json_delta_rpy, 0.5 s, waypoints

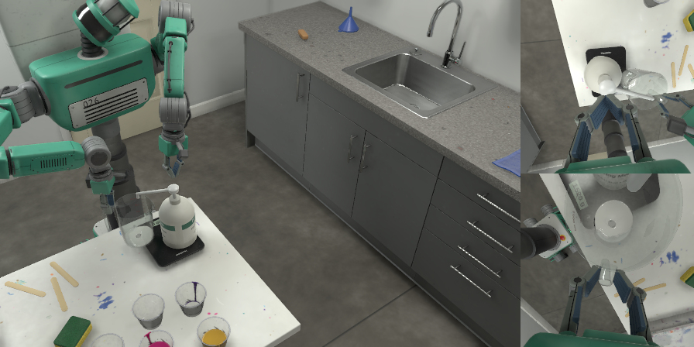R 407 -201 962, 0 0 -100, 74 -67 0, 23. L 523 -23 1076, 0 -13 -99, 0 -99 13, 0. Base. Camera 1593 -609 2040, -58 51 -63, 66 75 1

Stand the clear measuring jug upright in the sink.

{"right": {"position": {"x": 22.9, "y": -20.5, "z": 1.9}, "rotation": {"roll": 0.1, "pitch": -0.2, "yaw": 0.0}, "grip": 0.00}, "left": {"position": {"x": -33.4, "y": 91.3, "z": 48.7}, "rotation": {"roll": 0.1, "pitch": 0.0, "yaw": 0.2}, "grip": 0.68}, "base": {"forward": -0.2, "left": 0.0, "turn_left": 0.0}}
